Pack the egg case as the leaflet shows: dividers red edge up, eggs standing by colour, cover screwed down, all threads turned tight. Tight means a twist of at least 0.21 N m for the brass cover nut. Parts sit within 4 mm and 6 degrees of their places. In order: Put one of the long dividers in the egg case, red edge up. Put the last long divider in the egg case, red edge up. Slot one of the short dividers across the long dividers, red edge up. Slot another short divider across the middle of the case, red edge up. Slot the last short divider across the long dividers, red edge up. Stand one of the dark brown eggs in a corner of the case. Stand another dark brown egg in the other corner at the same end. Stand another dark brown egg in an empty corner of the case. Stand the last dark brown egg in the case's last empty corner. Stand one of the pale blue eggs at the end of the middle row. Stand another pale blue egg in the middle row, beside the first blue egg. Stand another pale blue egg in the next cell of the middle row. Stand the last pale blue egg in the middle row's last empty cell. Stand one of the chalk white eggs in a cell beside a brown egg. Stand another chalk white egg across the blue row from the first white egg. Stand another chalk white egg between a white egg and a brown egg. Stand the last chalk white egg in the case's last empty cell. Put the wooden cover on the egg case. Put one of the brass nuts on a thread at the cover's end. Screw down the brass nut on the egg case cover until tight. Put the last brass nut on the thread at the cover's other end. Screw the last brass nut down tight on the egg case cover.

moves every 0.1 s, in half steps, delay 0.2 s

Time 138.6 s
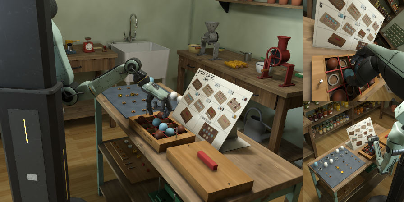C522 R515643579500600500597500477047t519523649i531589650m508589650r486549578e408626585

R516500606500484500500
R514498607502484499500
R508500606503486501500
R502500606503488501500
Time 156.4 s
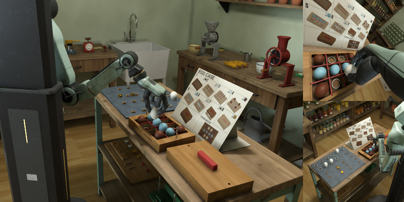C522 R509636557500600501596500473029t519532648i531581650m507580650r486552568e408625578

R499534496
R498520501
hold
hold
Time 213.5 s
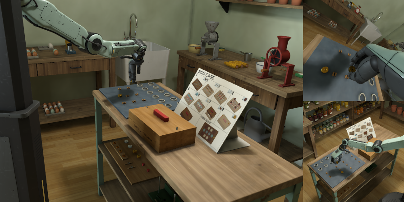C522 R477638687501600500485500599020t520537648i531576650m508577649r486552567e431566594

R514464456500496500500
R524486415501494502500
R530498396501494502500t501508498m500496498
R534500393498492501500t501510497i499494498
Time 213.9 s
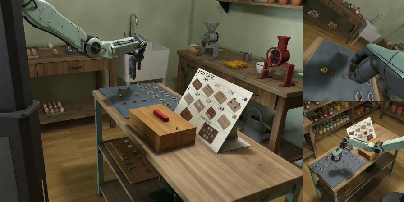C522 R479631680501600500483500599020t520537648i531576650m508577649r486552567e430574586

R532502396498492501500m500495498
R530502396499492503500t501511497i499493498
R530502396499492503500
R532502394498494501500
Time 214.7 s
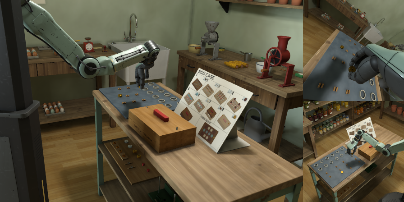C522 R493631634501600501473499596019t519537648i531575650m508576649r486552567e432588561

R532502396498494501500
R532502400498494501500
R527506412498494501500
R522510430498494501500
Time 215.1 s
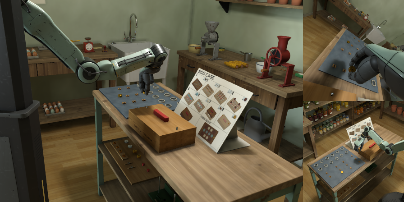C522 R499632611501600501468500595019t519537648i531575650m508576649r486552567e435589552

R512520457t501509498i499495499m500496499
R507526481t501510498i499494499
R502518493t501509498
Rt501508498i499495498
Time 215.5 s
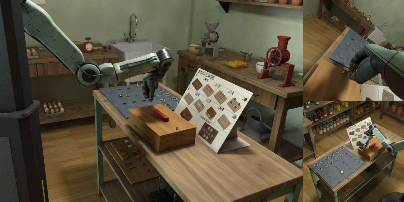C522 R503635598500600500465500594020t519537648i531576650m508576649r486552567e436588547

Rt501507498
Ri500496499m500497499
R498500501500498500500
R486504496500484500500
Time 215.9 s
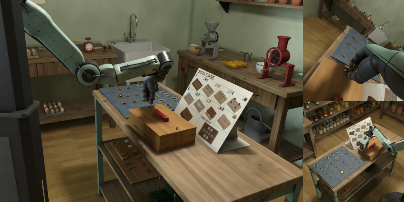C522 R503636597500600500465500594020t519537648i531575650m508576649r486552567e436588547

R478508490500470500500
R483510493500468500500
R495508497500474500500t502509498i499495498m500496498
R500508500500482500500t502510498i499494498
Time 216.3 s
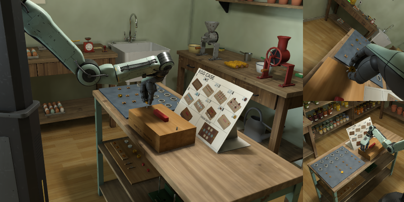C522 R500638596501600500449500586020t519537648i531575650m508576649r486552567e438587548

R500506500498488501500t502509498i499495498
R500506500498494501500t501507498i499496499m499497499
R498506501
hold
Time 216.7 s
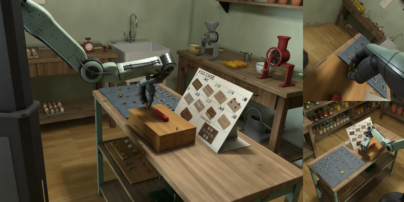C522 R500639596500600500441501581020t520537648i531575650m508576649r486552567e440585550

Rm500497499
hold
hold
R500504500t502514497i499492498m500494498r500499501
R500506500t503523493i498488496m500490496
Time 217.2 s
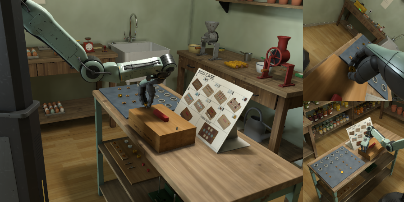C522 R500640596500600500441501581020t520537648i531575650m508576649r486552567e440585550

R500506500t503525492i498487496m500489496
R500506500500504500500i498487496r500501500
R498502501500528500500m499489496r500501499
R497502499500556500500t503527490i497486495m499488495
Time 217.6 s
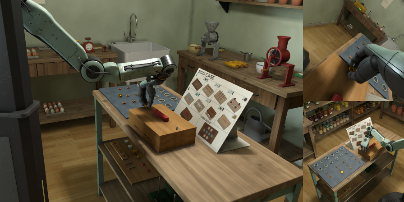C522 R500641596500600500442500581018t520538648i531574650m508575649r487551568e440585550

R497502499502568499500t504531488i497485495m499487494
R498502501502568499500t505534486i497483494m500485493
R500502500500568500500t506535486i497482494m500484493
R500502500500570500500
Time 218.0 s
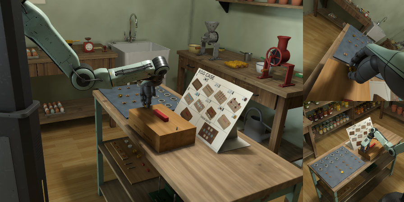C522 R500641596500600500484500599017t519538648i531574650m508575649r486552567e428595544

R500502500499570498500
R500502500499570498500
R500502500499568498500
R500502500499568498500
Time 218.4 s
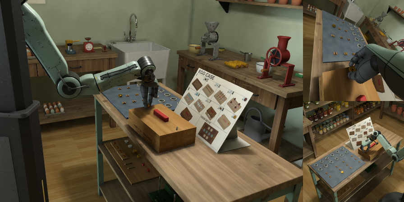C522 R500641596500600500536501593017t519538648i532574650m508575649r486552567e414602542

R500502500500568500500
R500502500499566498500
R502502499499564498500
R502502499499564498500
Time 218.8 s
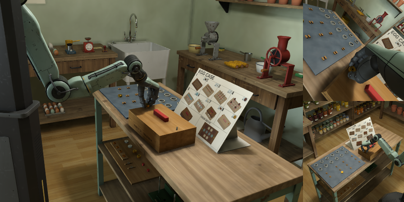C522 R500641596499600500577501563017t519538648i532574650m508575649r486552567e403606542

R502502499499562498500
R502502499499562498500
R502502499498564501500
R502502499498566501500
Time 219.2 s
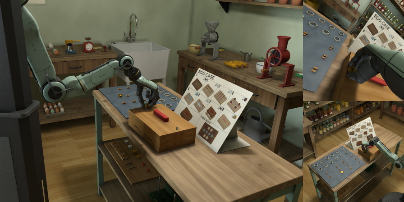C522 R500641596500600501598500520017t520538648i532574650m508574649r486552567e399607544

R502502499498568501500
R501502497498568501500
R501502497498568501500
R501502497498570501500
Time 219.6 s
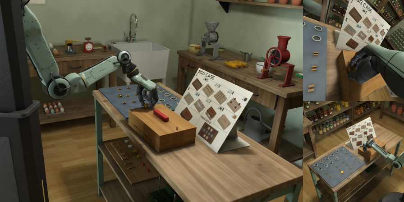C522 R500641596500600501595500470017t520538648i532574650m508574648r486552567e403605551

R501502497498568501500
R501502497498568501500t506536485i496482493m499485493
R501502497498556501500t503519494i498491497m499492497
R501500497499534503500t500501500i501500500m500499500
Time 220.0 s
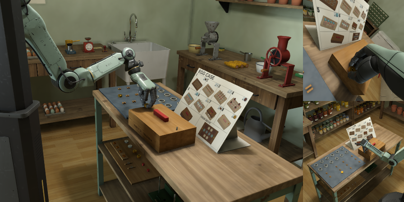C522 R500641596501600501567500426017t520538649i531574650m508574648r486552567e411599561

R501500496499516503500t500499500i501501500m500501500
Ri500501500
Rt500501500i499501500m500501500
Rt500501499i500502500m500502500
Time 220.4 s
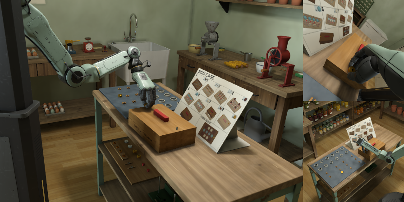C522 R500641596500600500554500416022t520534649i532575650m508575649r486552567e415596564

Rt500497499i500505500m500505500r500500501
Rt500495499i500507500m500507501r500498505
R500500500500484500500t500495500r500497508
R499498503500456500500t500498500i499503500m500502501r500497508
R498498501500436500500r500499506
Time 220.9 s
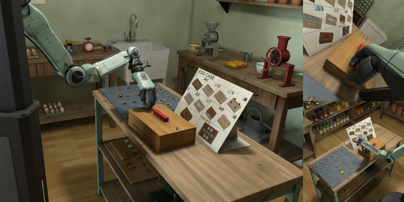C522 R500642596500600500555500417031t520530648i532581650m508581649r487550570e414597563

R498498501502430499500t500501500r500500504
R498500501502430499500r500500503
R500500500500432500500
R500500500502432499500
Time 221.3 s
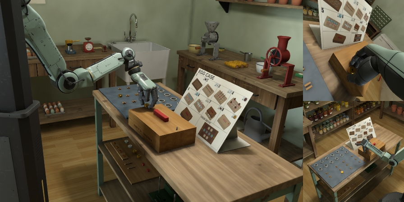C522 R500641596499600500587500451034t520530648i531582650m508582650r487549578e405603554

R500500500502430499500
R499500498502432499500
R499500498502436499500
R500500500502436499500
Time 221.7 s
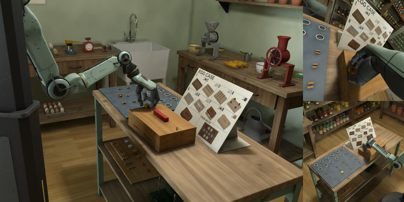C522 R500641596499600499600501502033t520530648i531582650m508582650r487548579e400606546

R500500500502436499500
R502500499502438499500
R502500499502436499500
R500498500503434501500
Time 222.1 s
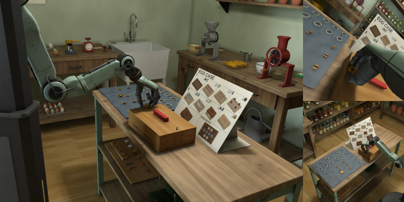C522 R500642596500600499584500554033t520530648i531582650m508582650r487548579e401607542

R500498500501434502500
R502500499501432502500
R502500499501430502500
R500498500501430502500
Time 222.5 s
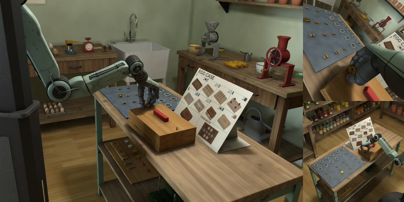C522 R500641596501600499552500585033t520530648i531582650m508582650r487548579e410604542

R500498500501432502500
R500498500501432502500
R500500500501432502500
R501500502501430502500t500501500i500498500m500498500
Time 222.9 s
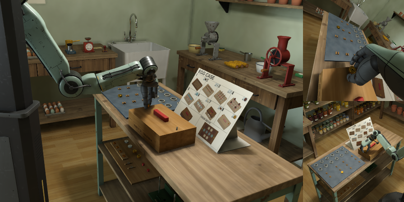C522 R500642596501600500501500600033t520530648i531582650m508582650r487548579e424597544

R503498501499430503500t500505500i500494500m500495500
R500496500499436503500t500508500i500491500m500495500
R500498500500462500500t500509500i500494500m500495500
R498498501500488500500t500504500i500495500m500495500
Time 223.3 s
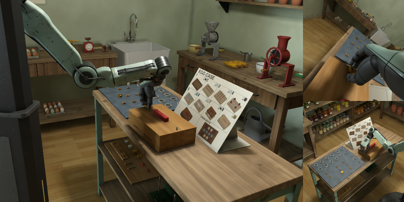C522 R500642596500600500445500584024t520534648i531577650m508578650r487548579e439586549

Rt499500500i500498500m500499500
Rt501513496i499491497m500494497r500500498
R500500500t502525491i498487495m499490495r500500496
R500500500500504500500t503527490i498487495m499489495
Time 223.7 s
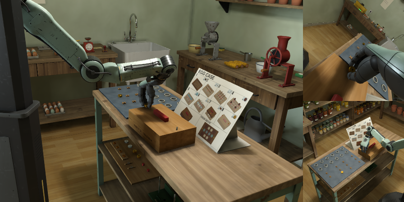C522 R500641596500600500441500580022t519535649i531575651m508576650r487548579e440585550

R500498500500528500500t503527491i498486496m499488496r500500496
R500498500500556500500t503527490i497485495m500488495r500500497
R498498501500568500500t503529490i497484495m500487495r500500497
R498500501500568500500t504533487i496483493m499485493r500501497
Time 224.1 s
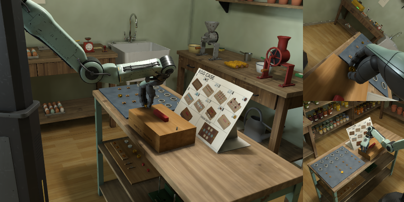C522 R500641596500600500454500589018t519537648i532574650m508574649r487548575e435590547

R500500500499568498500t505536485i497481493m499483492r500501497
R500500500499568498500t506536485r500501497
R500500500500568500500r500501497
R500500500500568500500
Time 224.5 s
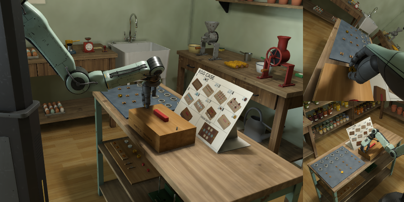C522 R500642596500600499511501599017t518538648i532572650m508574649r487550570e420599543

R500500500499568498500
R500500500499566498500t506536485i495482493r500502499
R500500500499566498500
R500500500499564498500
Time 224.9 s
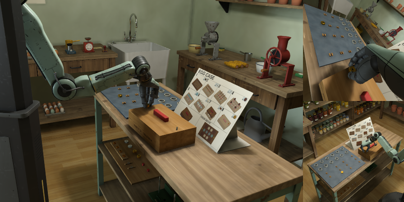C522 R500642596499600500554501584017t519538648i533572650m508574649r487550568e407605542

R500500500500562500500
R500500500500562500500
R500500500499564498500
R500500500500564500500
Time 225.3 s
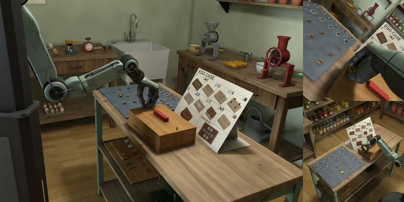C522 R500642596500600500590500543017t519537648i531573650m508574649r487552568e400607543

R500500500498564501500
R500500500498566501500
R500500500498568501500
R501500497498568501500
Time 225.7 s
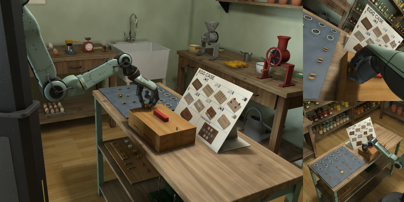C522 R500642596500600500600500500017t519538648i531573650m508574649r487552568e400606547

R499500498500568500500
R499500498500568500500t507536485m499485493
R500500500499568503500
R499500498499568503500t506534486
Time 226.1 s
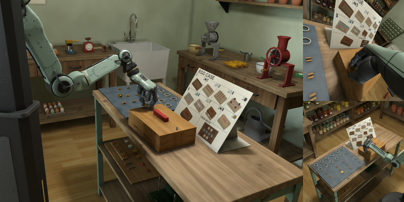C522 R500642596500600501586500450017t519537648i531573650m508574649r487552568e407602556

R499500498498552501500t502517495i498491497m500493497
R500498500498530501500t499500500i500499500m500501500
R499498498501514502500t499500500i500501500
Rt499500500m500501500
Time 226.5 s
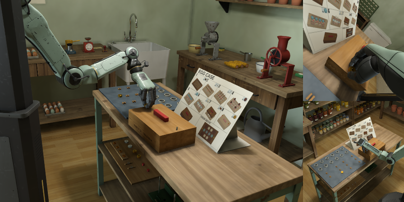C522 R500642596500600500557500418018t521537649i531574650m508574649r487552568e414597564

R500500500500500500500t500500499i500501500m500501500
Rt500500499i500501500m500502500
R500500500t500496499i500506499m500505500r500499501
R500500500500496500500t500494500i499509499m500507500r500498505
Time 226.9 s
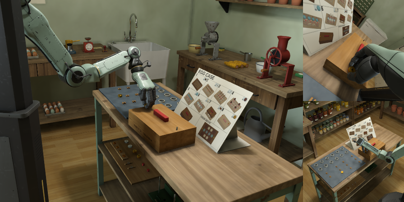C522 R500642596500600500554500416022t520534649i531575650m508575649r487552568e415596565

R500500500500472500500t500495500i499506499m500505500r500497508
R500500500500446500500t500498500i500502500r500497508
R497500499500434500500t500501500r500499506
R497498499502430499500r500500504
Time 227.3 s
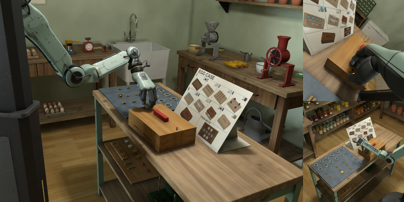C522 R500642596499600500566500425034t520529648i531583649m508582649r487549574e411599561

R500498500502430499500
R500500500502430499500r500500502
R500500500501430497500
R499500498501432497500
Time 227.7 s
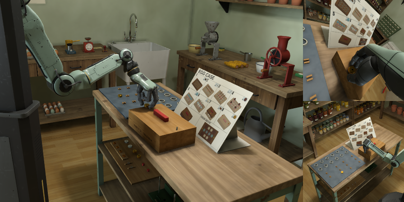C522 R500642596499600500597501475033t520530648i531582650m508582649r487549579e403605551

R499500498502434499500
R500500500502436499500
R500500500502436499500
R502500499500436500500
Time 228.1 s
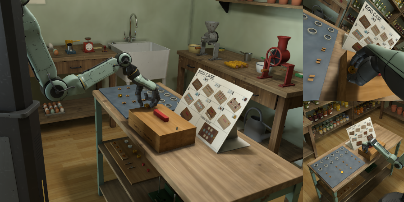C522 R500642596500600499598500520033t520530648i531582650m508582649r487549580e399607544

R502500499500438500500
R500500500503436501500
R500498500503434501500
R502498499501432502500
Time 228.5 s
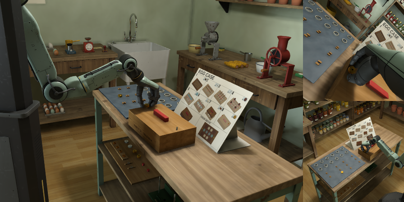C522 R500642596500600499577500563033t520530648i531582650m508582649r487549580e404606542

R500500500501432502500
R500500500501432502500
R502500499501430502500
R500498500501430502500
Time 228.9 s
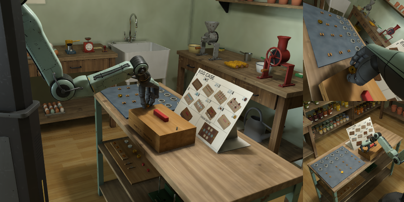C522 R500642596501600499529501596033t520530648i531582650m508582649r487549580e415602542

R500498500501432502500
R500498500501432502500
R500498500501430502500t500502500i499498500m500498500
R500498500499430503500t500505500i499495500m500494500
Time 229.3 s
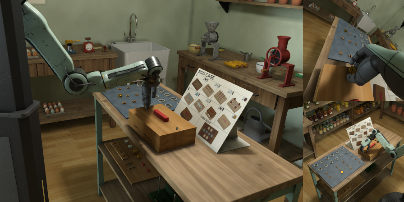C522 R500642596501600500483500598033t520530648i531582650m508582649r487549580e430594545

R500498500498444501500t500508500i500492500m500491500
R500498500500472500500t500501500i500500501m501500500
Rt501512497i499495499m500496498r500500498
Rt502525492i498489496m500490495r500500496
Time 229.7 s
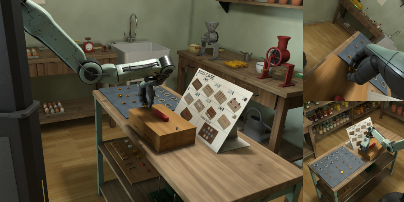C522 R500642596501600500441500581022t520535648i531576650m508576650r487549580e440585550

Rt504535486i498483494m499484493
Rr500500496
R499498503498514501500t503531488m499485494r500500497
R499498503500542500500r500500497
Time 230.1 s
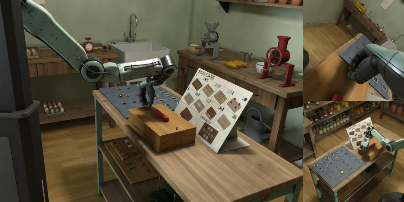C522 R500642596500600500441500580018t520538648i531575649m508575648r487549576e440585550

R498498501500562500500t503533486i497484494m499484493r500501497
R498500501500568500500m499485494r500501497
R499500503502568499500r500501497
R499498503502568499500
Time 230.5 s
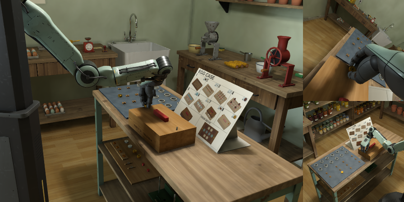C522 R500642596500600499471501596017t520538648i530575649m507574648r487549572e430593545

R501500502499570498500r500501497
R501500502499570498500
R501498502499568498500
R501500502500568500500
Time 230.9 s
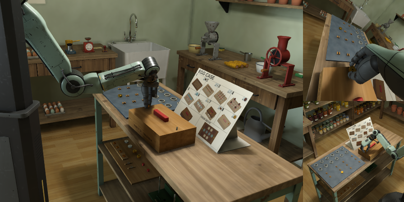C522 R500642596500600499523501597017t520538648i530575649m507574649r487550569e415602542

R501500502502568499500
R501498502501566497500
R503500501499566498500
R503500501499564498500
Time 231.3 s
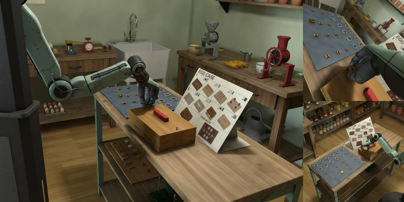C522 R500642596499600500572500569017t520538648i530575649m507574649r487551568e404606541

R503498501499562498500
R502500499497564499500
R502500499498566501500
R502500499500566500500
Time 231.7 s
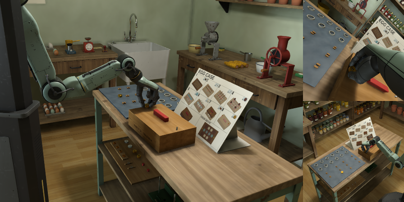C522 R500642596500600500596500527017t520539648i530575649m507574649r487551568e399607544

R502500499500568500500
R502500499498568501500
R502500499498568501500
R502498499498568501500
